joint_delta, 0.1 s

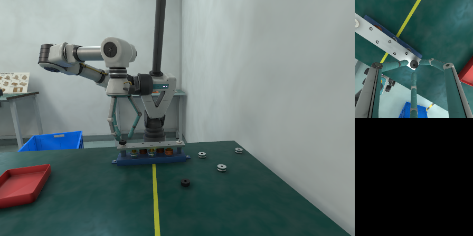R joints 147 56 -114 114 111 -90 151, 610 -284 104, 0 0 -100, -14 -99 0, 37, tips 0 -25 199, 22 12 199, -22 13 199. Torso joints 119. Base. Camera 1295 -349 329, -90 37 -24, 38 93 0

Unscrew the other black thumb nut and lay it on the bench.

R486505492511486515530495t500504500i497499500m503498500 B500500500
